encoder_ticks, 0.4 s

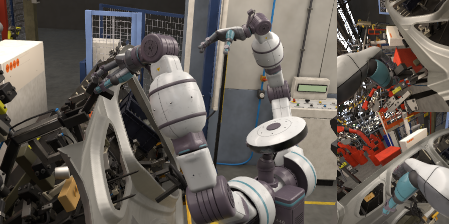R joints 144 39 -56 86 -70 91 -89, 422 -61 1905, -2 80 -60, 100 -1 -4, 119, tips 21 -14 152, 30 130 154, 6 130 155. L joints 40 126 24 79 111 -83 -53, 321 651 1878, 48 66 -58, -83 56 -5, 23, tips 28 -37 153, 33 -76 155, 5 -85 156. Torso joints 555. Camera -609 1303 2211, 65 -68 -35, -71 -70 5
3688,2490,1415,3029,1252,3078,1035,119,21,-14,152,30,130,154,6,130,155,2508,3487,2317,2945,3316,1101,1441,23,28,-37,153,33,-76,155,5,-85,156,555

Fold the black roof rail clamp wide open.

3687,2488,1414,3029,1252,3078,1036,119,21,-14,152,30,130,154,6,130,155,2497,3491,2317,2930,3303,1116,1433,8,24,-65,143,29,-55,147,6,-70,150,555
